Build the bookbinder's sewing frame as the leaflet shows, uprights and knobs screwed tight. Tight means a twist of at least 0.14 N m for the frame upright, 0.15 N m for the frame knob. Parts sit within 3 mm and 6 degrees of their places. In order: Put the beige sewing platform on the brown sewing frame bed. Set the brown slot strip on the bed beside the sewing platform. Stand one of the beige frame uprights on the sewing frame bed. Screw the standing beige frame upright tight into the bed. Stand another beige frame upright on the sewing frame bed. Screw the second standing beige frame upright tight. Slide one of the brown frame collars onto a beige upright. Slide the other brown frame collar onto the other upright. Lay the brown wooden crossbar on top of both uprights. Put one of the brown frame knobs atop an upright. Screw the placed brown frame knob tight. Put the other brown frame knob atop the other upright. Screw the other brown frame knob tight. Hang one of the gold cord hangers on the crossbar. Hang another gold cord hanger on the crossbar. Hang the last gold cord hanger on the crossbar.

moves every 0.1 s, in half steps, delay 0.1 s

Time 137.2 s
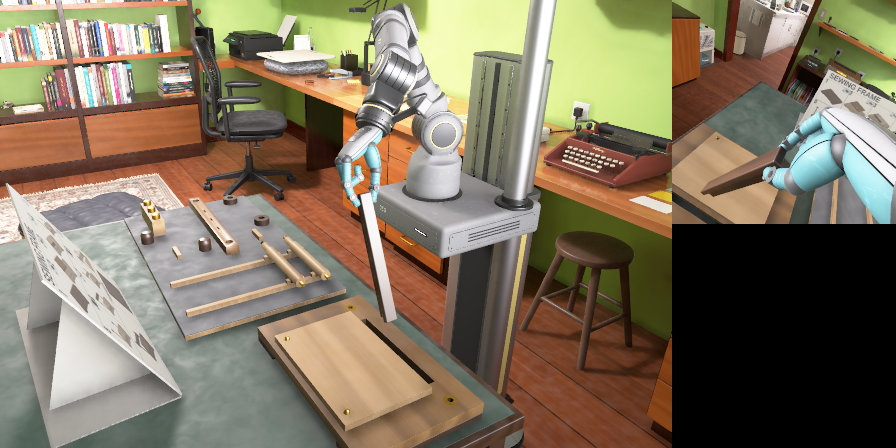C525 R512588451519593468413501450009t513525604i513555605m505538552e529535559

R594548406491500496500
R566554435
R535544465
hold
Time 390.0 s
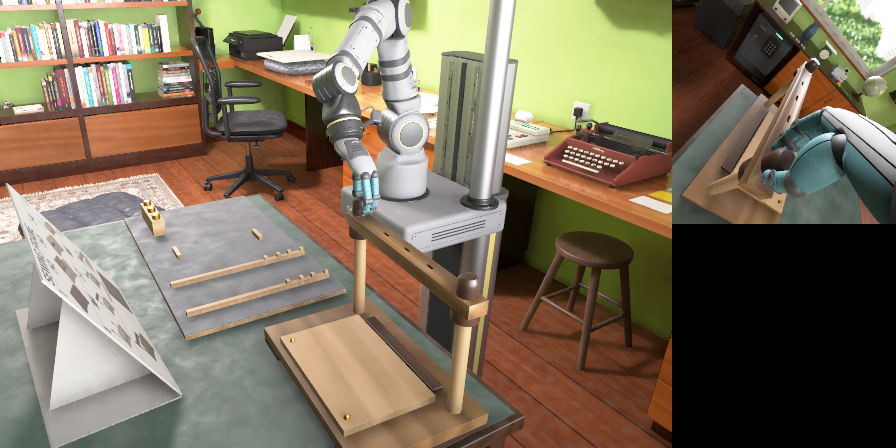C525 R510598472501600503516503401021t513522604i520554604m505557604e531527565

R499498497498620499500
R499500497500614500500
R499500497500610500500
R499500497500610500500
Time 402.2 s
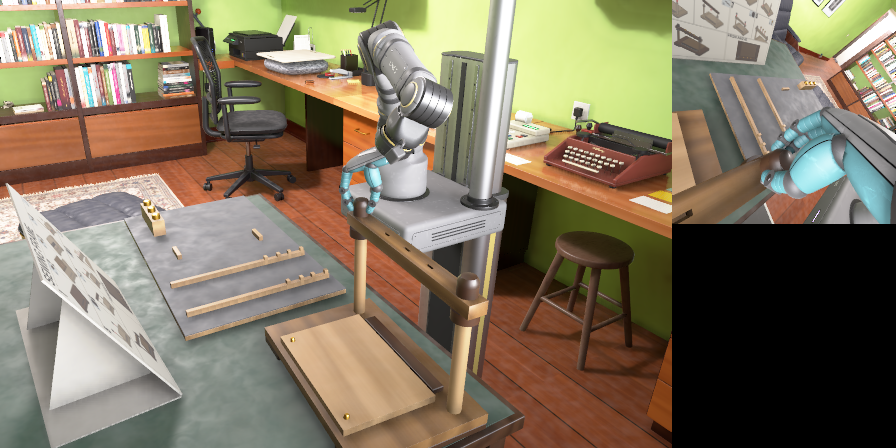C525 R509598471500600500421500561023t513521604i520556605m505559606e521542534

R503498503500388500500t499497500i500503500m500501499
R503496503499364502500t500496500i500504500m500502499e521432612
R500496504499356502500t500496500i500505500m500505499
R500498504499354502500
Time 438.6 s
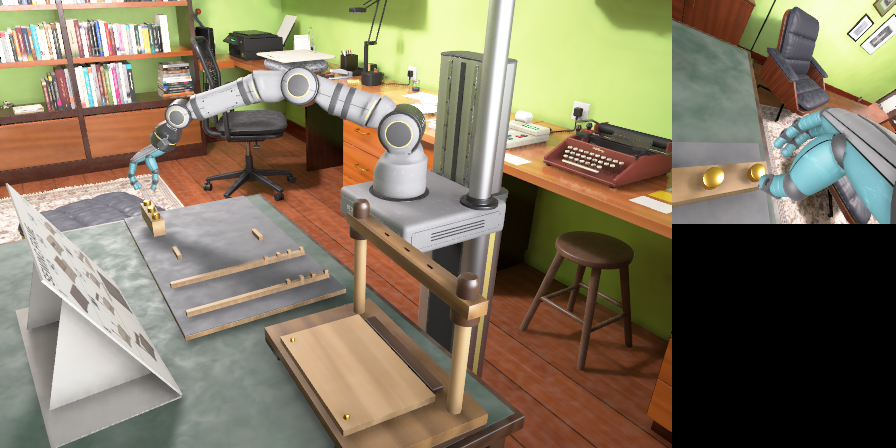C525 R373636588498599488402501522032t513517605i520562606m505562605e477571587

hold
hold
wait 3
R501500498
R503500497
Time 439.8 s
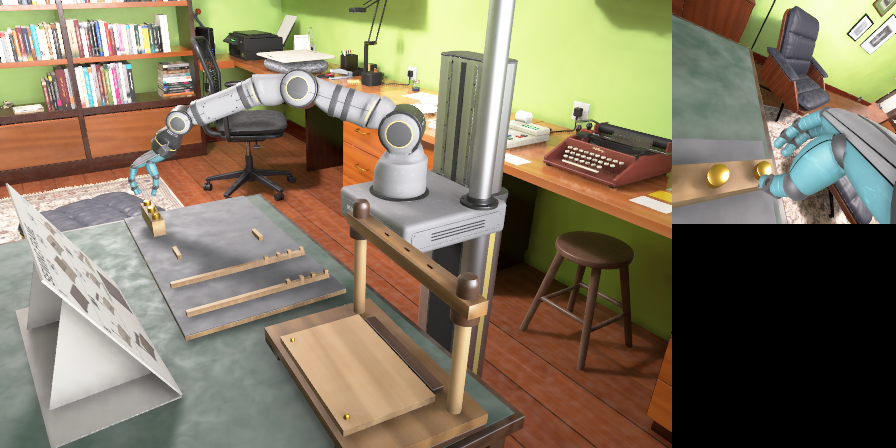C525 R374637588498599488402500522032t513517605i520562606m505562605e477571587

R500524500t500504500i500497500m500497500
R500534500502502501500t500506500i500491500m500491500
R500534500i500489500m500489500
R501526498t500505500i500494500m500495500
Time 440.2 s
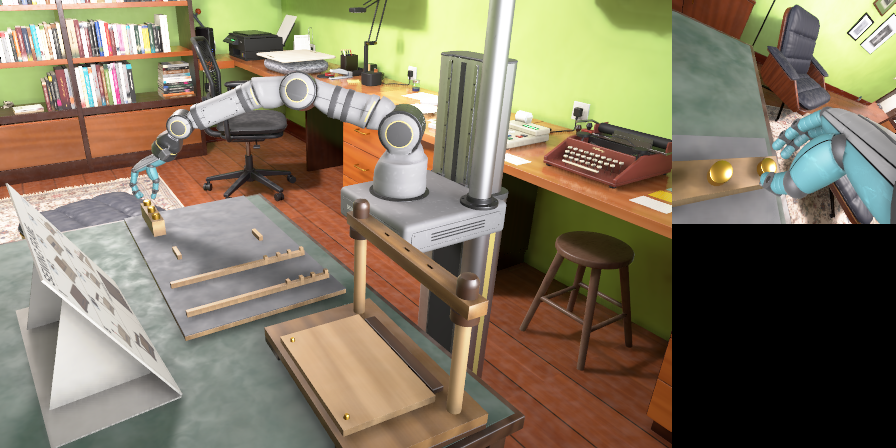C525 R373641588497599488403500522020t513522605i520555606m506554606e476573587

R502516501t500504500i500496500m500496500
Rt500504500m500499500
Rt500501500
Rt500505498i499496498m500497498
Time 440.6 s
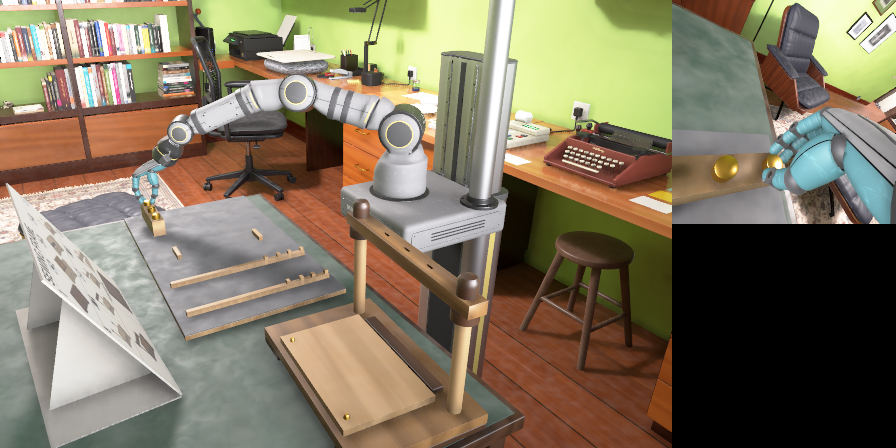C525 R374643588497599488403500523015t513524605i520552606m506552606e476573586

Rt501510497i499494498m500494498
Rt501513496i499493497m499493497
Ri499493498
R500496500t501513496
R500478500i499493498
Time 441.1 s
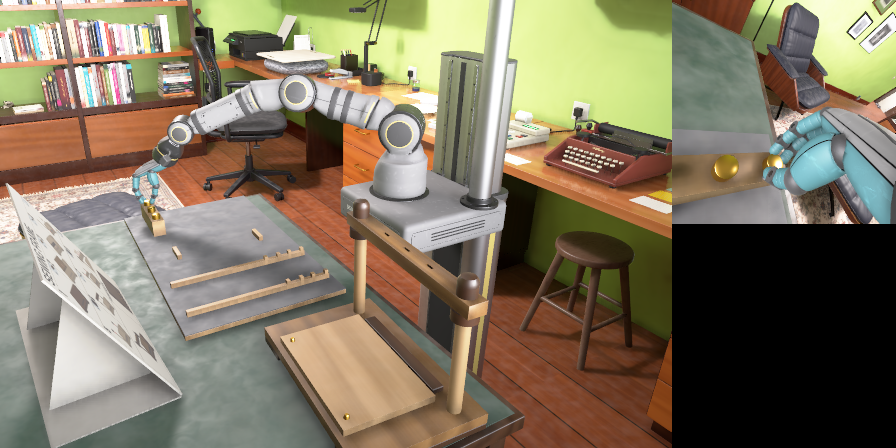C525 R374643588497599488403500523013t513526604i520551605m505551605e476573586

R500454500
R500432500
R502420496
R512404488
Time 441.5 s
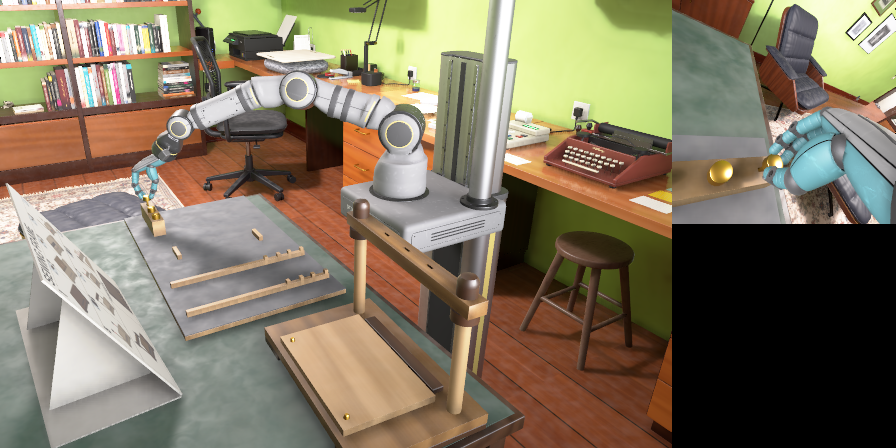C525 R374638588497599488403500523012t513526604i521551605m505551605e477571586

R526390474
R552384451
R576386431
R596398411e588378469
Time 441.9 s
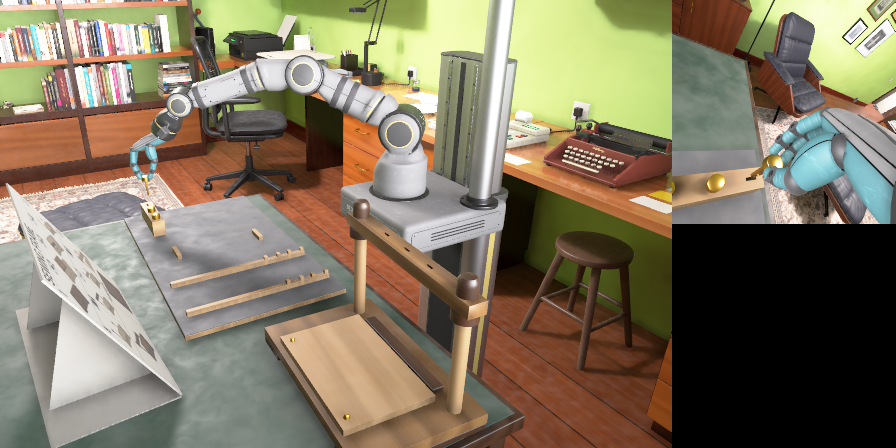C525 R378621583497599489403499523012t513526604i521551605m505551605e484555584

R609410401
R616422394
R620430391
R621438387
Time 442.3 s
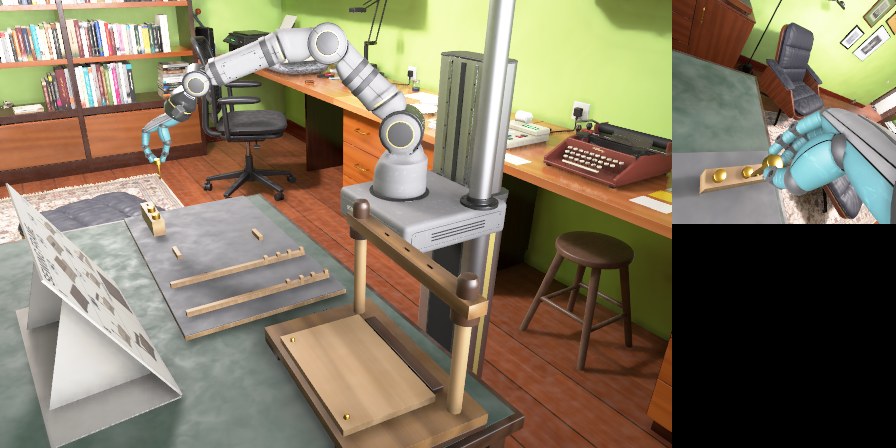C525 R394607569496599489403499523012t513526604i521551605m505551605e499539578

R622444385499502497500
R625450384
R625452384
R625456384
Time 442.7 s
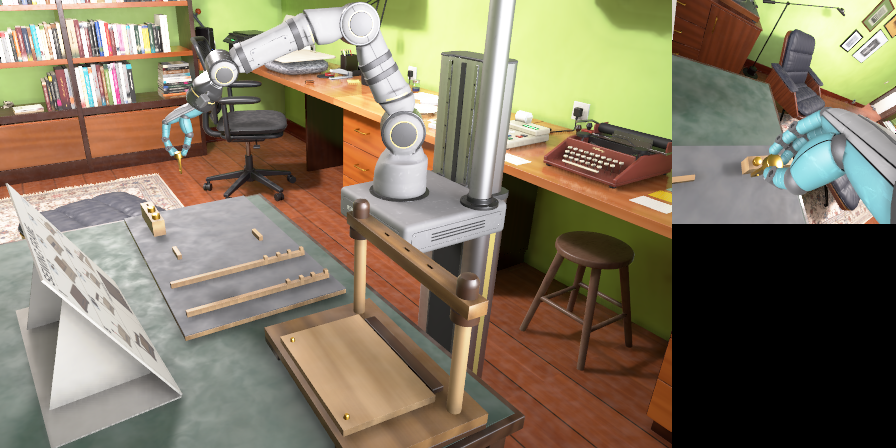C525 R413598551497599489403499524012t513526604i521551605m505551605e515530571

R625458384
R625462384
R626464383501502498500
R626466383i498492498
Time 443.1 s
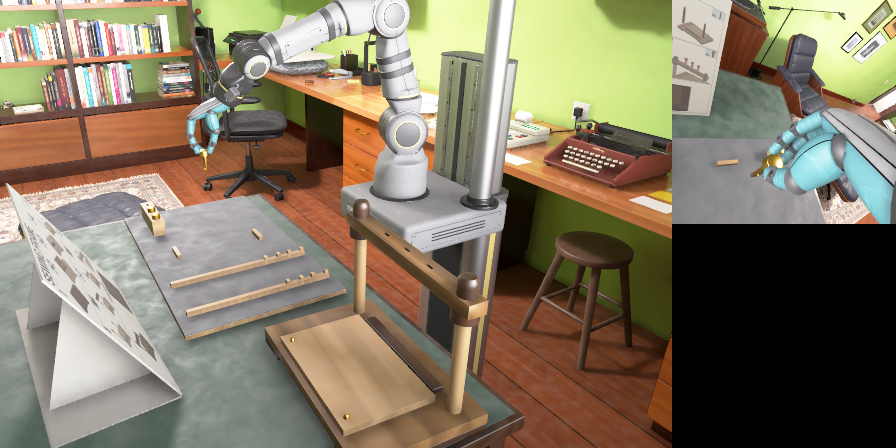C525 R432592534497599488403499524012t513526604i521551605m505551605e529527570

R626468381
R626470381
R626472381
R626474383
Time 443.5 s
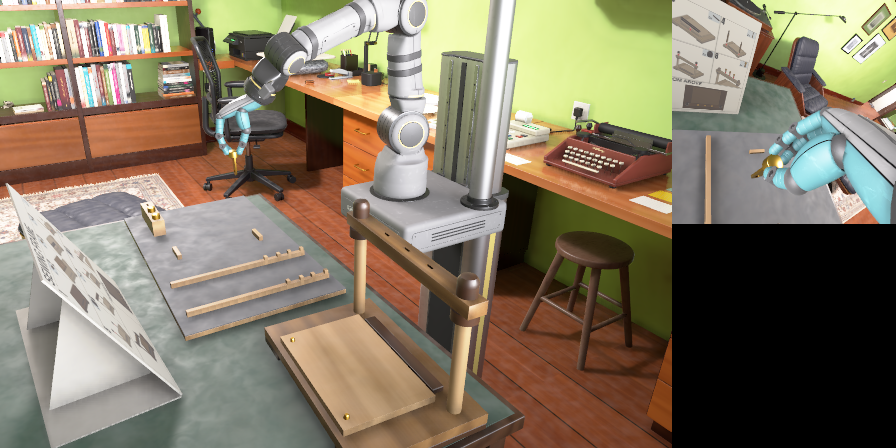C525 R451587515497599489403499525012t513526604i520551606m505551605e536526569

R626476383498502499500
R626478383
R627480383
R627482383
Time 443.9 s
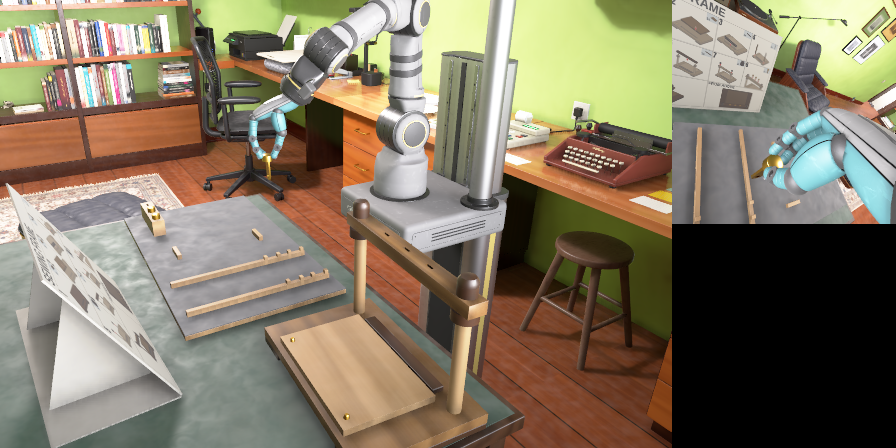C525 R470583497496599489403499526012t513526604i520551606m505551605e534527566

R627484383
R626488383
R626490383501502498500e442538403
R626494383
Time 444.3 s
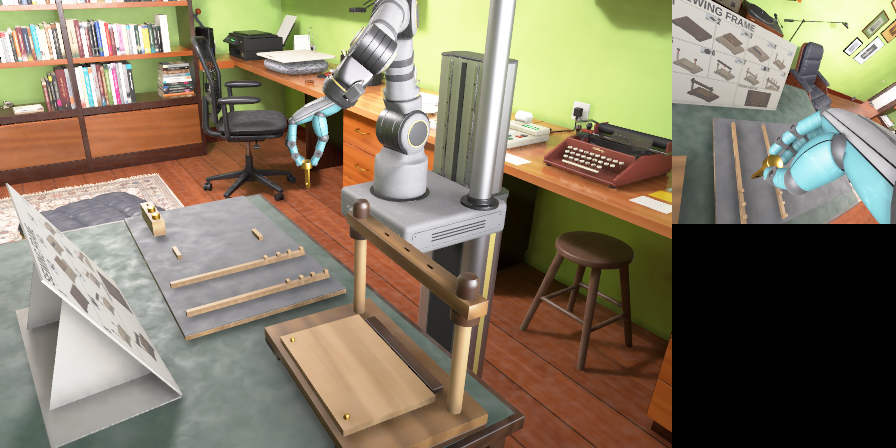C525 R490581479496599489403499526012t513526604i520551606m505551605e526530556

R626500383
R621510387
R614524395
R586540424t500512496i498491496m501495498
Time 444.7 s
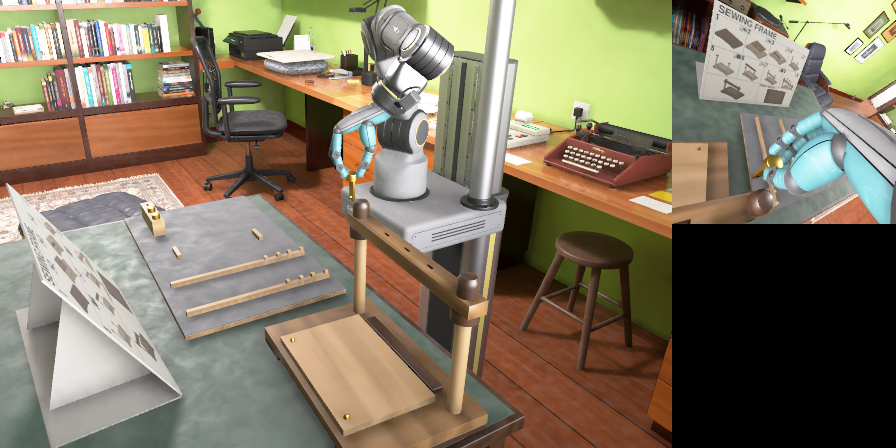C525 R509581461497599489404500527012t513526604i520551606m505551605e524540536

R555550454
R524542480
R508526492
Rt502513496i499493497
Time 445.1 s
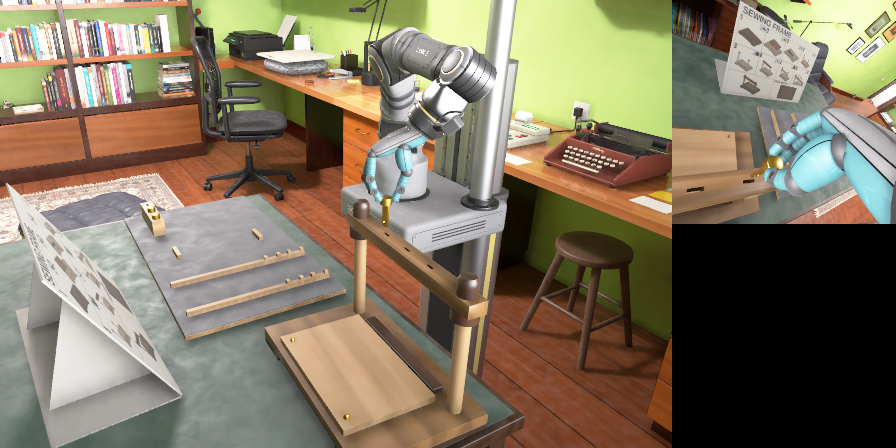C525 R518587453497599490404500527012t511525604i520549605m506551605e527545529

hold
hold
hold
hold
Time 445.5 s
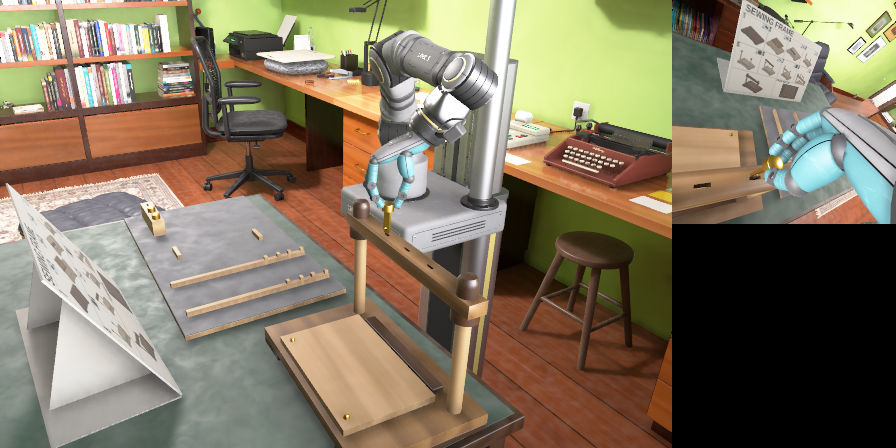C525 R519588452497599489404500527012t511525604i520549605m506551605e527545529

Rt503513496i498493498
R497498503
R496498505
hold
hold
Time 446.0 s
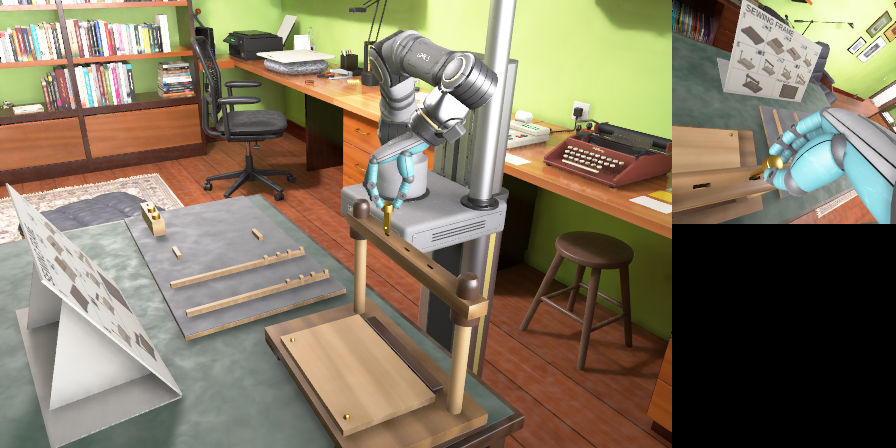C525 R518588452497599489404500527013t512525604i520550605m506551605e527545529

hold
hold
R500500504502508501500
R502500505505516502500
R502502505505516502500
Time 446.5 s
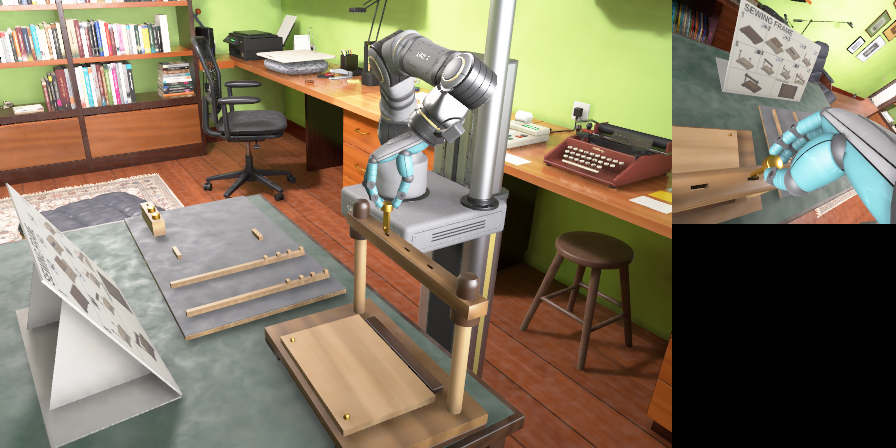C525 R518588453496599490404499529013t512525604i520550605m506551605e527545529

R500504504t503513496
R498506504
R497506503
R497508501
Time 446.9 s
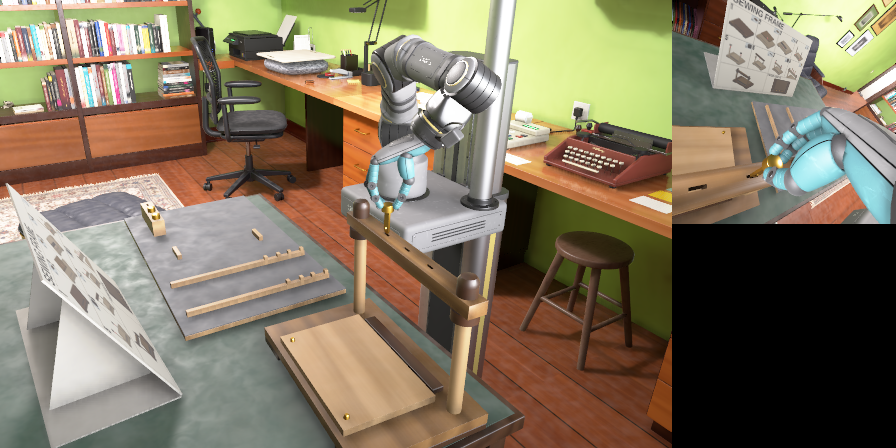C525 R519589453495600492406498534013t513525604i520550605m506551605e528547527

R497508501
hold
hold
hold
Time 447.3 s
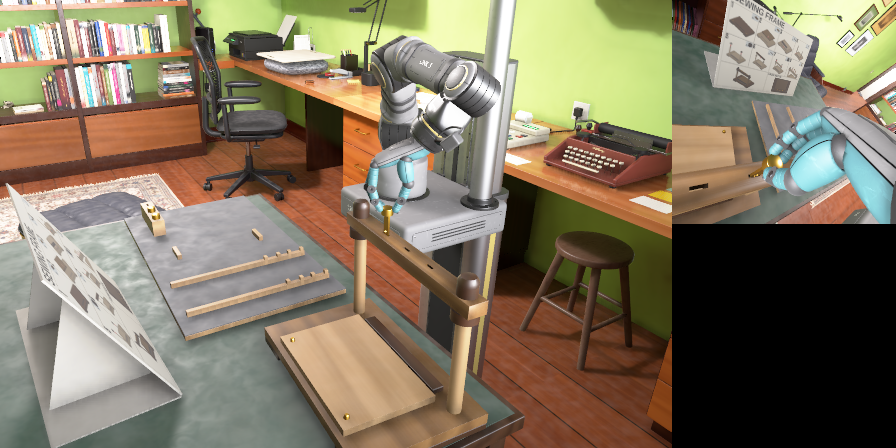C525 R519591453495600492406498534013t513525604i520550605m506551605e528547527

hold
R499516502
R499532502
R497548501
R497550501t502510498i499494498m499496499
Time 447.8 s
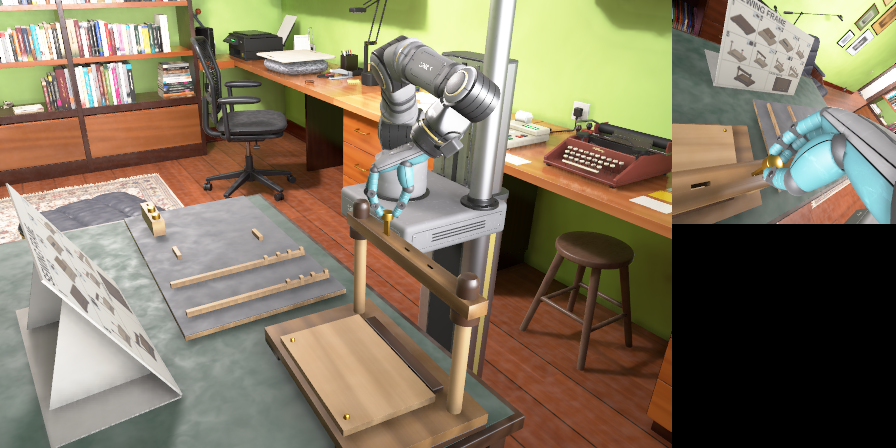C525 R519594453495600492406498534013t513525604i520550605m506551605e527547527

R497538501t501503499i500498499m500499499
R499522502t500499500i500501500m500501500
Rt500499500i500501500m501502500
Rt500498500i500502500m500502500
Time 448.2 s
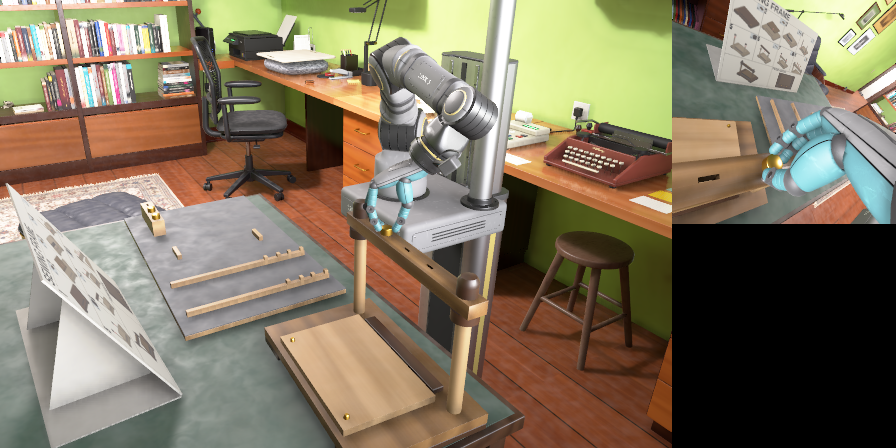C525 R519599453495600492406498534016t513524604i520552605m506552605e527548526

Rt500498500i500503500m500502500
Rt500495500i500507500m500506500
Rt500494500i500509500m500508500
Rt500496500
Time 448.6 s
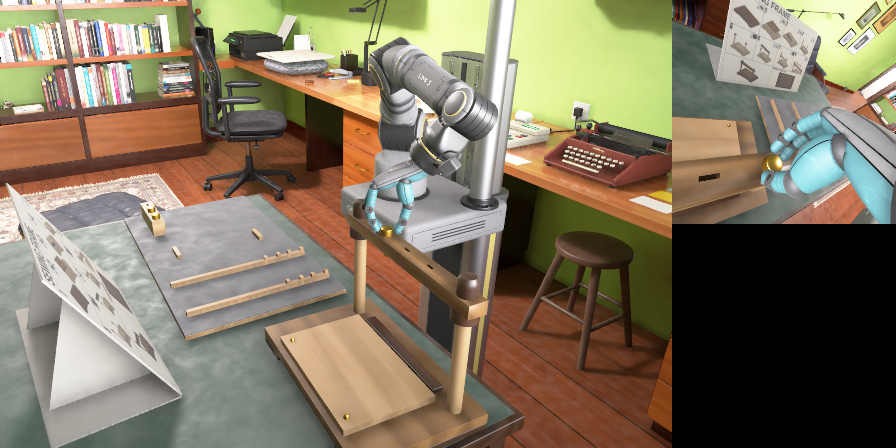C525 R519599453495600492406498534026t513519604i520558605m506558605e527548526

hold
Rt500499500
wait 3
R497474503e497498503
R489448510e495490511
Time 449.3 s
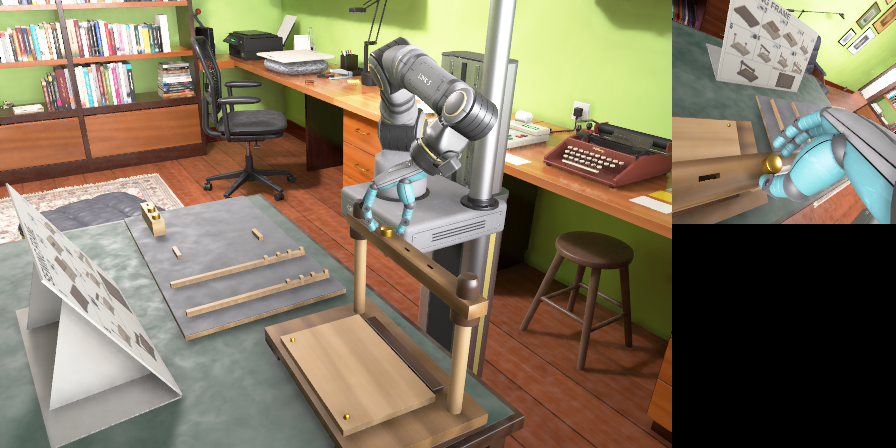C525 R519599453495600492406498534032t513517604i521562605m506561605e527548526

R461434535
R426436564498496499500
R396450592500494500500
R380466609500492500500
